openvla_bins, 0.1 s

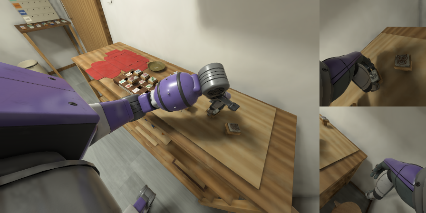R 570 167 223, 0 64 77, 52 -66 55, 46, tips 15 16 124, 23 77 125, 6 77 125, -10 40 66. L 240 17 472, 0 64 77, -82 44 -36, 37, tips 15 -20 124, 24 -72 125, 6 -71 125, -10 -40 63. Base. Head 41 50. Camera 1230, 0 -64 -77

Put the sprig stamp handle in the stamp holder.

128 128 128 128 128 128 124 128 128 128 128 128 128 128 128 128 128 128 128 128 122 122 128 128 128 59 128 128 128 128 128 128 128 128 128 128 128 128 128 128 128 128 128
